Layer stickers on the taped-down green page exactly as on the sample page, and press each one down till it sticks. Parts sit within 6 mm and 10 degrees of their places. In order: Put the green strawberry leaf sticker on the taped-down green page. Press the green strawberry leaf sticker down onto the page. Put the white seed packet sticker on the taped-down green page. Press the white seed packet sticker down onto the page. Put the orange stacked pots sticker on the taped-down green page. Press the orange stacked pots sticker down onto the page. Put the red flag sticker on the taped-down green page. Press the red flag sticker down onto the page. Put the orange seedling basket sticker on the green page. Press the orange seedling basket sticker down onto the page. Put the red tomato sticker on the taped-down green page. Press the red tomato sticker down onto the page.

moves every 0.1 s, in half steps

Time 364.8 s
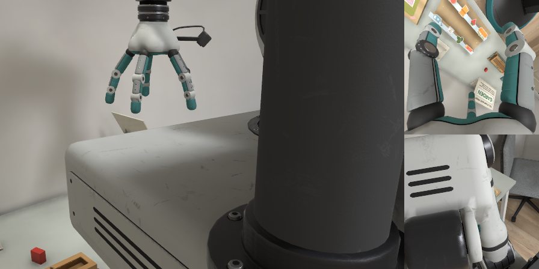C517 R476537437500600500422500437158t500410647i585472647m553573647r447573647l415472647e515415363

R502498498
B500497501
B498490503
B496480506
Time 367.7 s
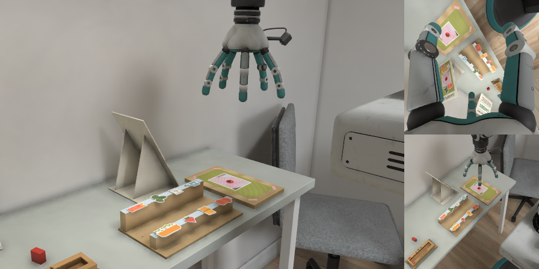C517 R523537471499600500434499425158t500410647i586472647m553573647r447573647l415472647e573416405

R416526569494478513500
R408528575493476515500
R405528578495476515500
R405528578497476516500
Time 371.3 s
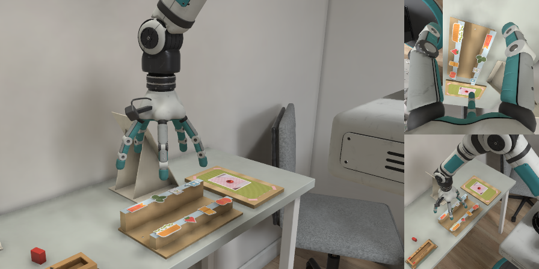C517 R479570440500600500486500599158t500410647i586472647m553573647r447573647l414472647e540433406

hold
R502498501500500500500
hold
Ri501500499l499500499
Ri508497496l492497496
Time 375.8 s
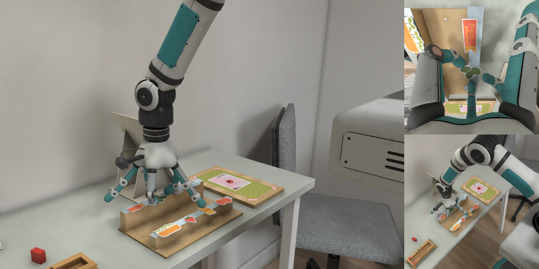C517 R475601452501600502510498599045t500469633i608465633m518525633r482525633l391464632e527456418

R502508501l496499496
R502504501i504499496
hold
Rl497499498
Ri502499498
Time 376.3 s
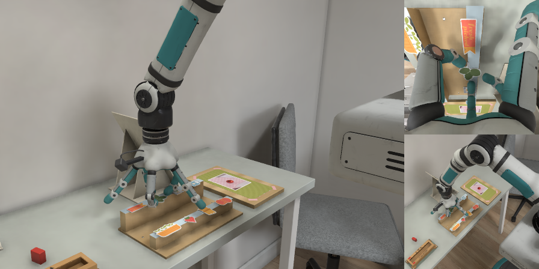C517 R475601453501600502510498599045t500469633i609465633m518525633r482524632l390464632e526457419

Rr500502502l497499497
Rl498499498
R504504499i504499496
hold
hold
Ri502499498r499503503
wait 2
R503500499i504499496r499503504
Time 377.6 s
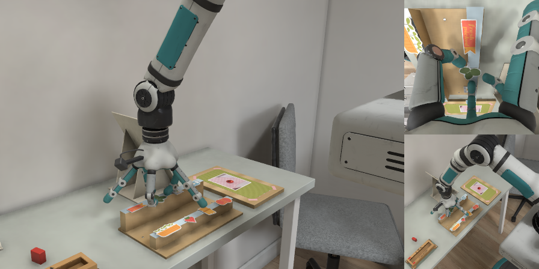C517 R475601452501600502510498599045t500469633i610464632m518525633r482525633l387463629e527457418

hold
Rm499499500r501499501
Rt500503500m497496500r503496500
Rr503495500
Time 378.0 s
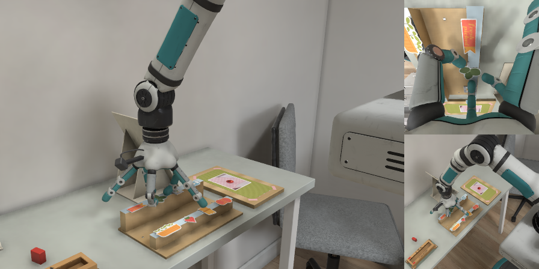C517 R475601452501600502510498599041t500471633i612464629m516523633r484523633l387463629e527457418

Rm497496500r503495499
Rt500504500m497496500r503496500
Rt500505500m497496500r501500500
Rt500505500m497496500
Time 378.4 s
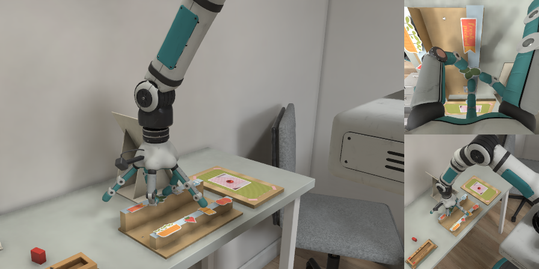C517 R475601453501600502510498599034t500475633i612464629m514520633r485521633l387463629e527457418

Rt500500499m499499499r501499499
Rt500501498i498500502m499497498r502497498l503501502
Ri495501504r502496498l506502505
Rt500502499i494502505l506502505
Ri494502505l505502504
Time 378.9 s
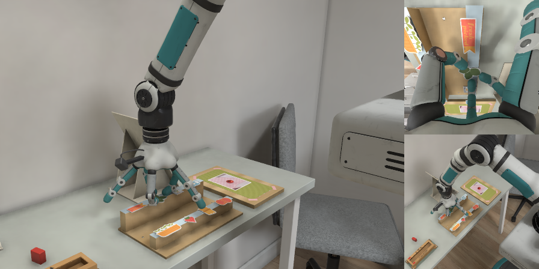C517 R475601453501600502510498599033t500475632i608465633m514519633r485521633l392465633e527457419

Ri494502505l506502504
Ri494502505l506502504
Ri494502504
hold
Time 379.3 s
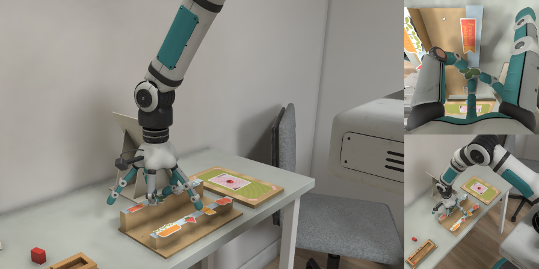C517 R475601453501600502510498599033t500475632i602467638m514519633r485521633l398467637e527457419

Ri497501502l502501502
hold
Ri498501501l503501502
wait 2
R503498499497500501500
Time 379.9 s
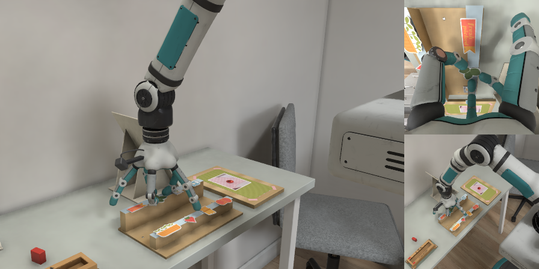C517 R475601453501600502510498599033t500475632i597469641m514519633r485521633l402468640e527457419

R503498499493500502500
R504498501491500501500
R504496501491500501500
R504494501r500497499l501500501
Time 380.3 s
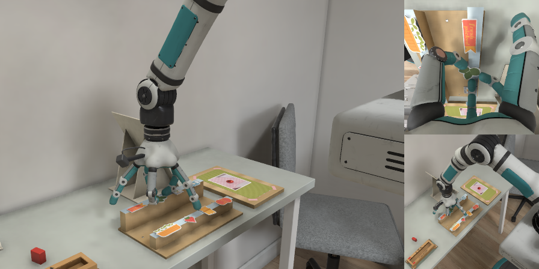C517 R475601452500600496510504599032t500474633i597469641m513519633r486520632l402468640e527457420

R502492501
R501488498502500501500
R501484498506500500500
R502478501509500499500
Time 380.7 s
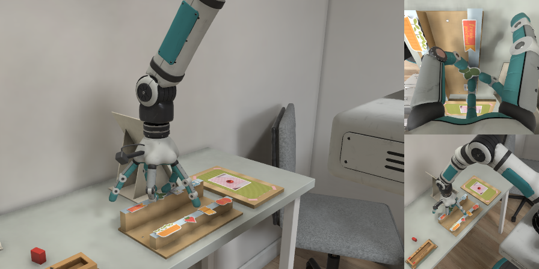C517 R475598452500600499510501599032t500474633i597469641m513519633r486520632l403468641e528456419

R504476501509500499500
R503484499r501499499
R503492499
hold
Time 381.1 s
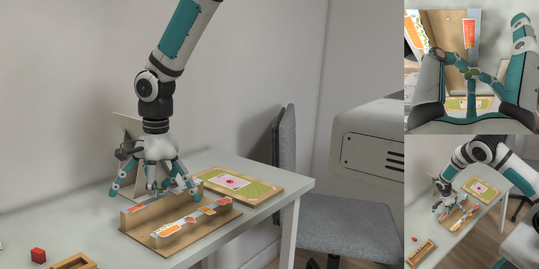C517 R475596452501600502510498599032t500475633i597469641m513519633r486519632l403468641e528453417

hold
R522496518m500497499l499500500
R542492539t500502499i502499499m501497499l498499499
R563492559t500501499i504499498m501498499r499500500l497499498
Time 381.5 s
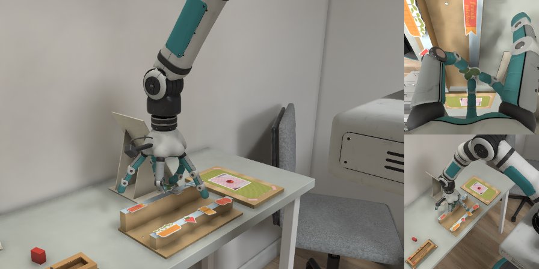C517 R481595458501600502510498599032t500475633i598468640m514519633r487519632l401468640e531452420

R576496569i505498497l496499497
R581498575i505498497l495499496
R580498577498502499500i505498497m500499500r499500500l495498496
R582498576i504499497l495498497
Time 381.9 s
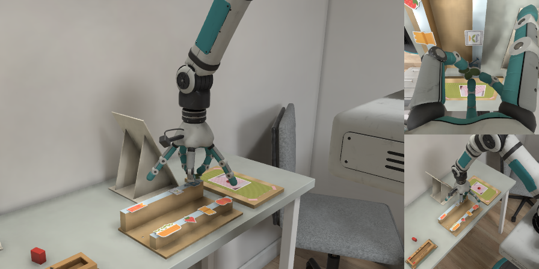C517 R498595475500600501511499599032t500475632i606466636m514519633r486519632l396466636e540450429

R582498576501500498500i503499497l496499497
R574498581501498498500i504499497
R564498588l498500499
R540498595i506498495
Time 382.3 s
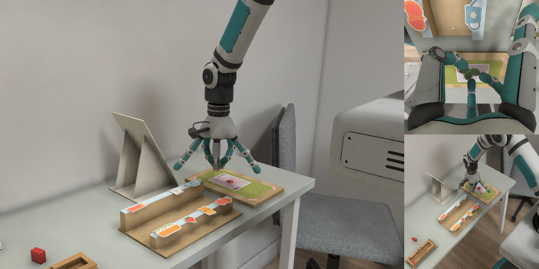C517 R513595493501600500510499599032t500475632i607465634m514519633r486519632l392465633e549453438

R516502600l499499499
R491520596499500497500l499499499
R479538584
R483550551
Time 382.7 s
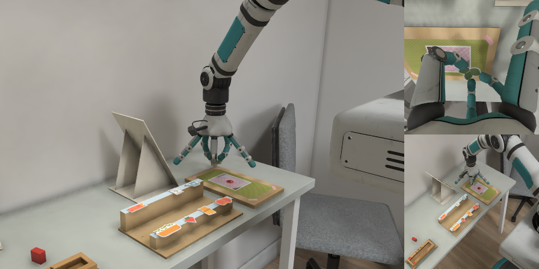C517 R511601513502600499510501599032t500475632i610464632m514519633r486519632l390464632e549468448

R494552519
R499540502l499500499
R499526497
R499514497
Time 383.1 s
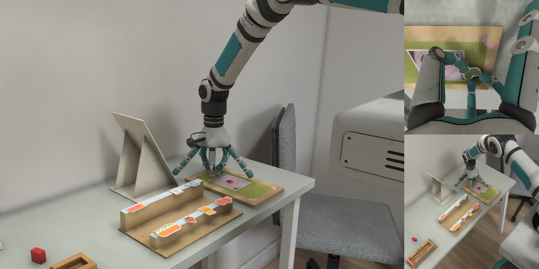C517 R510609514502600499510500599032t500475632i610464632m514519633r486519632l390464632e548477450

Rl501500501
hold
hold
Rl499500499
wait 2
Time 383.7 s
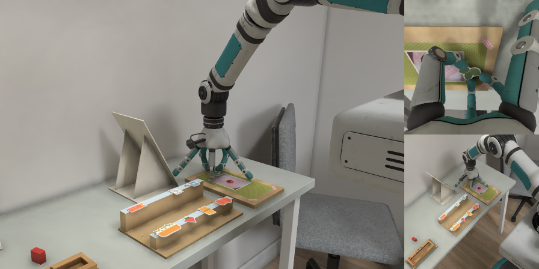C517 R510609514502600500510500599032t500475632i610464632m514519633r486519632l391465633e548478450

hold
R501500503499506502500
R503504503499512502500
R506506502
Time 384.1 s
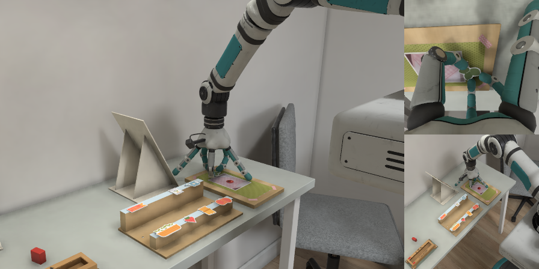C517 R510610515501600499515500599032t500475632i610464632m514519633r486519632l391465633e548478451

R503506499
R501504498
hold
hold
R502500501501500503500t500501500m500499500l499500499
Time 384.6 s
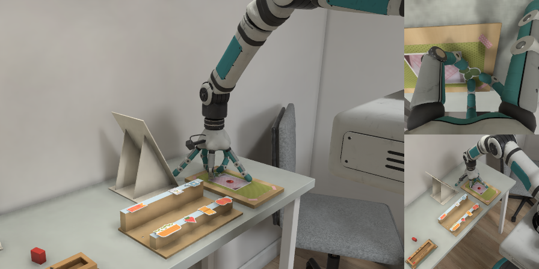C517 R510611515501600499515500599032t500475632i610464632m513519632r485519632l391465633e548479451

R502498501503500503500t500501500m500500501l499500500
R503496499510500501500t500499500m500501500r500501500
R501494498515500499500m501501500r499501500
R501494498515500499500t500498500m501501500r499501500l498499498
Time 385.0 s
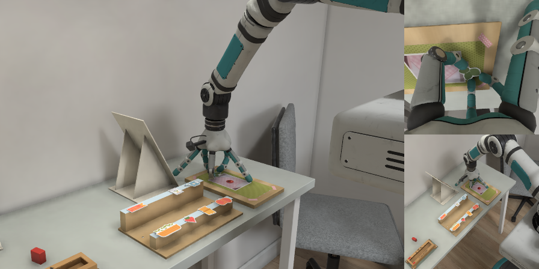C517 R510610515501600506516494599033t500474632i610464632m514519632r485520632l391465632e548476450

R501496498511500499500r499501500l497499497
R501496498t500498500
R501496498502500501500t500499500l502501502
Rm501502500l501500501
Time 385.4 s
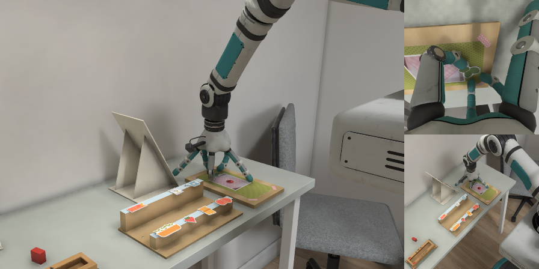C517 R510610515501599511516489598036t500473632i610464632m514520633r484520632l389464630e547474449

R503498499i501500499m501502500r500501500
Ri502499498l499499499
Rm501501500
R503500499l499500499
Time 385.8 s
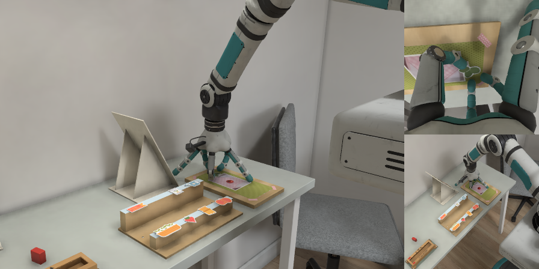C517 R510610515501599511516489598037t500473632i611464631m515521633r484521632l389464630e548474449

Rl499500499
Rt500501501i501500499
R502498501
hold
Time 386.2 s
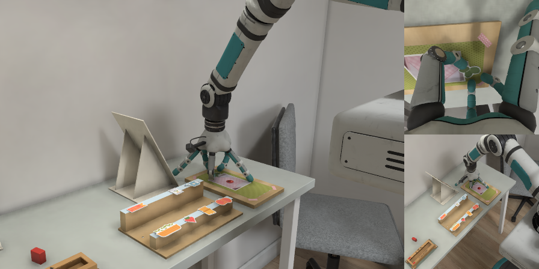C517 R510610515501599511516489598037t500474633i611464631m516522633r484521632l388464630e548474449

hold
hold
R502500494t500503500m498497500r502497500l499500499
R501500490t500505500m497496500r503496500
R501500490m497496500
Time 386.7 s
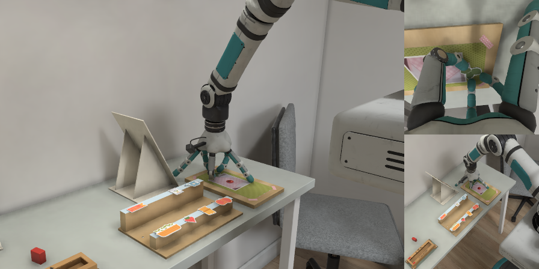C517 R510610514501599511516489598030t500478632i611464631m514519633r486519633l387464629e547473449

Rt500500499m499499499r501499499l500500501
R501498498t500502499i499500501m499498499r501498499l504501504
R501498498498500499500i497501502m499498499r501498499l506502505
R502500501489500501500i496501503l506502506
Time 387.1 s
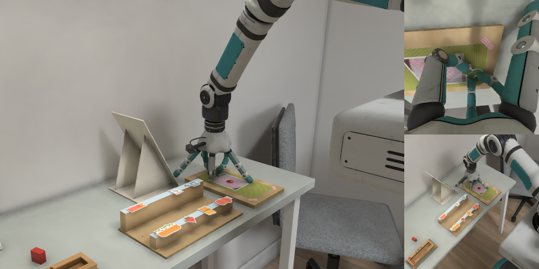C517 R510610514501600509516491598025t500480631i608465633m512517632r488516631l391465633e547473448

R501504503482500504500i496501503r501499500l505501504
R501506503482500504500t500501500i494502505m499499500r501499500
R502504501488500504500t500499501i506498495m500501501r500501501l498499498
R501506498494500504500
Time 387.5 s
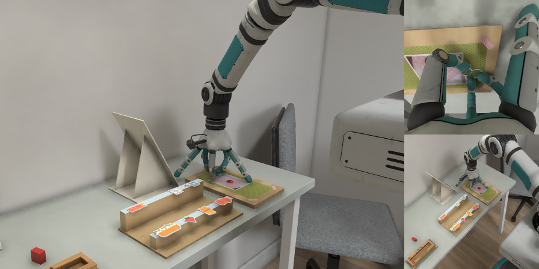C517 R510611514499600498516502599023t500480632i608465634m512515631r488515631l391464633e549478451

Rt500499501m501502502r499502502l496499496
Rm501502503r499502503l496499496
Rr499503503
Rt500499501i501500499m501503503l498500499
R503508499t500499502r499504504
Rm502503503
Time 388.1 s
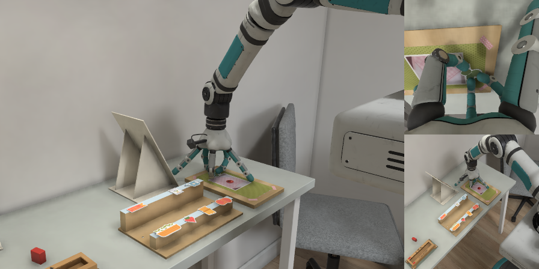C517 R510611514498600498516502599024t500479633i612464630m511515631r488515631l386463628e549478451

R503508497497500501500t500498501m504506504r498506505
R499506496495500503500t500495500m506508504r496509504
R498504493492500504500t500494500m506509504r496510505
R497502495490500505500t500498499m506508503
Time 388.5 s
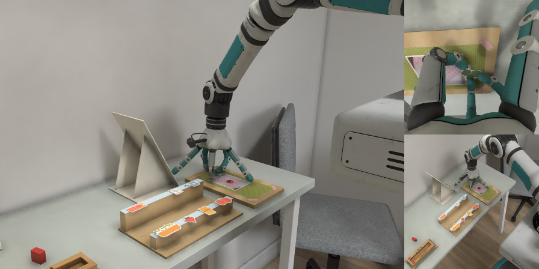C517 R509610513497600495516505599031t500475633i611464631m513519632r486518632l387464629e550479451

R501498498490498505500m505506503r497509504
R503494499495500503500m505504503
R503492499503500499500
R503492497m502501501
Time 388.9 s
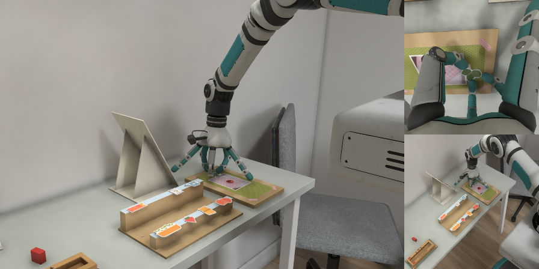C517 R509609513495600492515508598041t500475633i611464631m518524635r484525634l387464629e550479452

Rm497497498r499501501
Rm496496497r501496498
Rr502494498
Rm498498499r502495498
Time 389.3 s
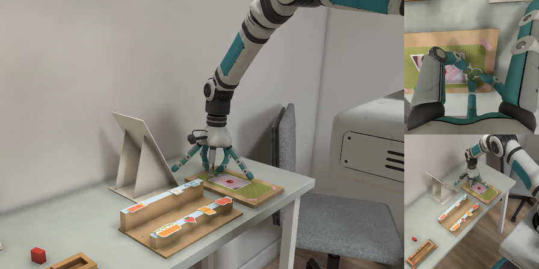C517 R509609513496600493515508599037t500475633i611464631m515521633r484523634l387464629e550478452

R503498497
R511498487497500495500
R520498477496500492500r500499499
R520500479498500493500
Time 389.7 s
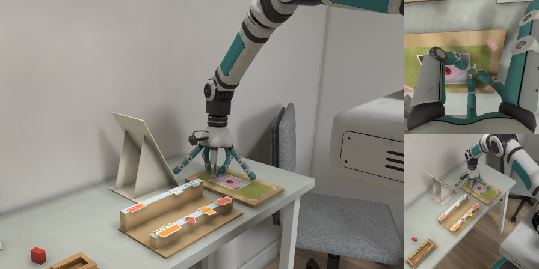C517 R512609511499600491515509598034t500475633i611464631m514521633r485520633l387464629e550477451

R513502485497500495500
R507508492
R503514497
R503514499
